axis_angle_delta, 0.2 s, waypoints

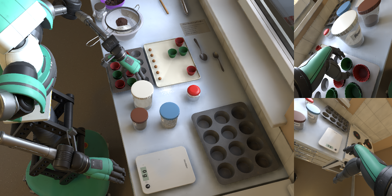R 298 -435 193, 0 0 -100, 100 0 0, 96, tips 15 -12 123, 21 106 124, 4 106 125, -13 107 122, -28 104 102. L 426 103 38, 0 0 -100, -87 49 0, 54, tips 15 -12 124, 24 -82 126, 6 -82 125, -10 -40 66, -21 -39 59. Base. Camera 421 -931 1338, 4 58 -82, 99 -10 -2

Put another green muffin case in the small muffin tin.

left position: 0.4 0.3 1.4; rotation: 0.00 0.01 -1.00 0.3; gripper: 5.5; thumb: 0.0 0.0 0.0; index: 0.0 -0.1 0.0; middle: 0.0 -0.1 0.0; ring: 0.0 0.0 0.0; little: 0.0 0.0 -0.1
base: 0.0 0.0 0.0
